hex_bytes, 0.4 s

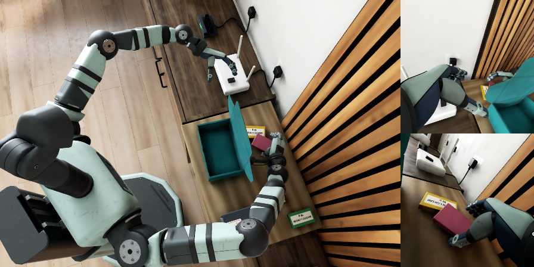R 268 1102 341, -16 92 35, 49 -23 84, 73, tips 12 -4 104, 17 82 106, 4 82 105, -11 82 102. L 83 945 553, 26 50 -83, -95 0 -30, 81, tips 13 10 103, 18 -89 104, 3 -90 105, -11 -90 102. Base. Camera 1135, 0 94 33, 100 0 0

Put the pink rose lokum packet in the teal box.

7FF8018C27F58147F81A88008008008008008008008008008008008008048087FF800800800000800800800800800800800800800800800800800800800
